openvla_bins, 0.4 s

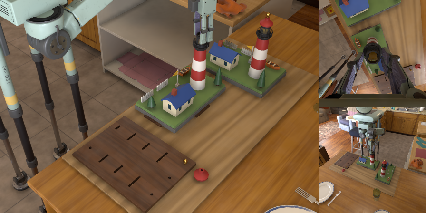R 141 -246 1349, 4 74 68, 45 59 -67, 46. Base. Camera 996, 0 -74 -68

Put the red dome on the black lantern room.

128 120 97 128 128 128 98 128 128 128
